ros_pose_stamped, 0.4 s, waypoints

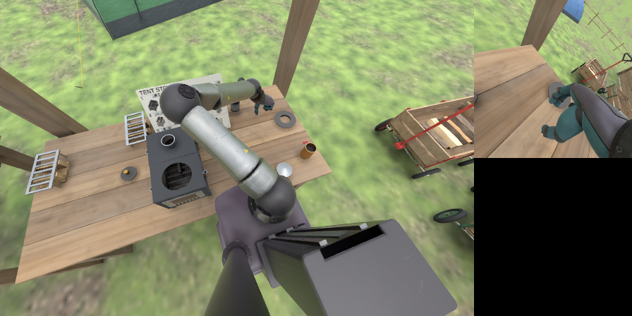R 540 -190 132, -1 3 -100, 32 -95 -4, 47, tips 15 16 124, 24 78 125, 6 78 125, -10 40 66, -21 39 60. Base. Camera 1 135 801, 41 -14 -90, -32 -95 0
pose: {position: {x: 0.5405, y: -0.1897, z: 0.1324}, orientation: {x: -0.986, y: -0.164, z: 0.003, w: 0.017}}
gripper: {position: 0.0474}
thumb: {thumb_x: 0.0152, thumb_y: 0.0157, thumb_z: 0.1245}
index: {index_x: 0.0236, index_y: 0.0779, index_z: 0.1252}
middle: {middle_x: 0.0063, middle_y: 0.0785, middle_z: 0.1250}
ring: {ring_x: -0.0100, ring_y: 0.0402, ring_z: 0.0662}
little: {little_x: -0.0214, little_y: 0.0391, little_z: 0.0596}
base: {forward: 0.0000, left: 0.0000, turn_left: 0.000}

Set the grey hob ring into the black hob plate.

pose: {position: {x: 0.5485, y: -0.2950, z: 0.0947}, orientation: {x: -0.985, y: 0.173, z: -0.002, w: 0.019}}
gripper: {position: 0.0477}
thumb: {thumb_x: 0.0154, thumb_y: 0.0156, thumb_z: 0.1245}
index: {index_x: 0.0236, index_y: 0.0781, index_z: 0.1252}
middle: {middle_x: 0.0062, middle_y: 0.0786, middle_z: 0.1250}
ring: {ring_x: -0.0101, ring_y: 0.0402, ring_z: 0.0666}
little: {little_x: -0.0213, little_y: 0.0386, little_z: 0.0592}
base: {forward: -0.0001, left: 0.0001, turn_left: 0.000}
